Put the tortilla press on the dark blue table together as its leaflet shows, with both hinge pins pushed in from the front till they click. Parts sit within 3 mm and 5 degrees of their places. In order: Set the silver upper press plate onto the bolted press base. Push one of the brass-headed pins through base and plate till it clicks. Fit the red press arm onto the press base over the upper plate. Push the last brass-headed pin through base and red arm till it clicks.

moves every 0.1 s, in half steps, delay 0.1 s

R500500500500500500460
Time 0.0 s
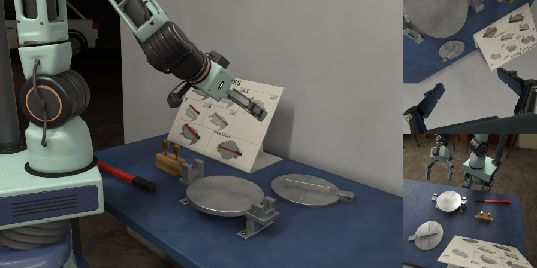C518 R524552473556550566437475573138e424456443

R506506506496496498460
R516516514490490496460
R535534525480476495460
R551550538466462491460
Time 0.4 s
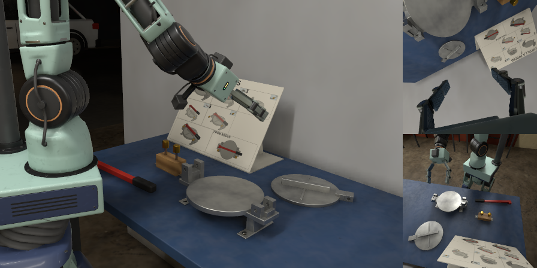C518 R528556476552554566430483569101e431456443

R563560548456452485460
R564560550449446484460
R561556546449444484473
R559554546449444484500
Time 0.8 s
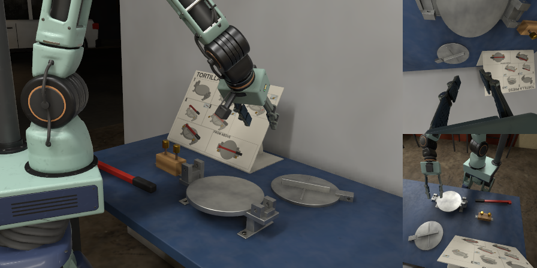C518 R542569486533573560407511536044e454460445

R557554544449446482500
R557552544449446482500
R557550540447446482500
R557550540447444482500
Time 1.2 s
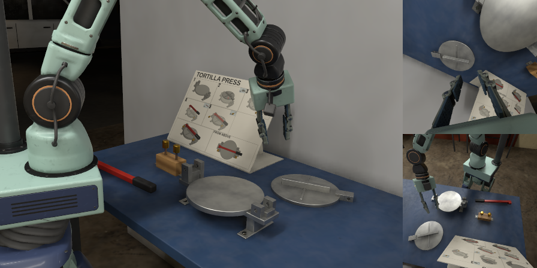C518 R556582497521591536406529480045e470467455

R555552538447444482500
R553552536449446484500
R553552534449444484500
R551552530449444482500
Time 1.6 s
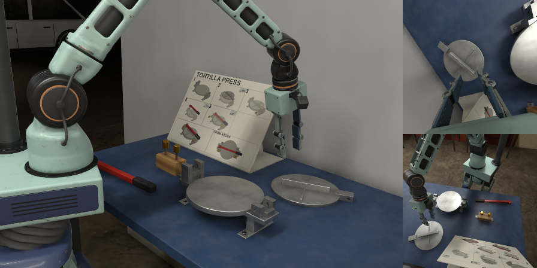C518 R567592504521597512425524438045e480479473

R549554527449446482500
R545552521453450481500
R534544513462460485500
R522532505474472491500
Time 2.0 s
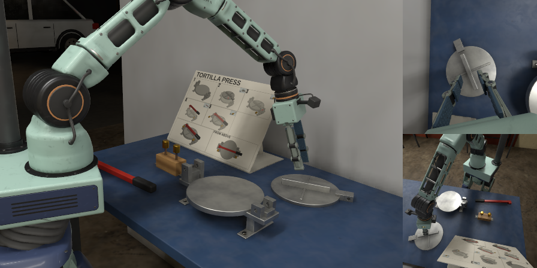C518 R577603509533594489456505410045e484492490

R512518500486484494500
hold
R500500498
hold
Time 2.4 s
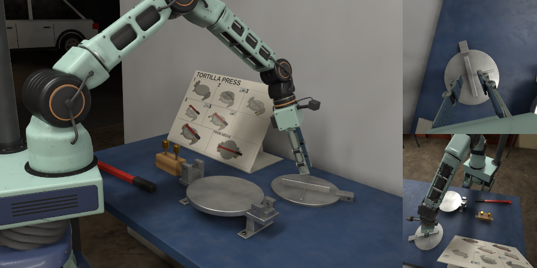C518 R578606509536592485463500407045e484495492

hold
R506512496
R514526494500502500483
R522540493
